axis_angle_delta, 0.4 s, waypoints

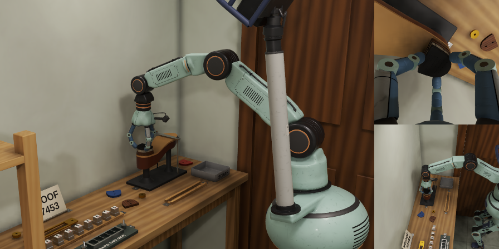R 598 139 170, 1 1 -100, -10 99 1, 48, tips 0 -30 147, 27 16 146, -29 17 146. Camera -816 1439 827, 64 -71 -29, -74 -67 0

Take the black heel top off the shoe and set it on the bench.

position: 0.0 0.0 0.9; gripper: 3.0; thumb: 0.0 3.0 -1.5; index: -3.5 -2.1 -2.2; middle: 3.7 -2.1 -2.2
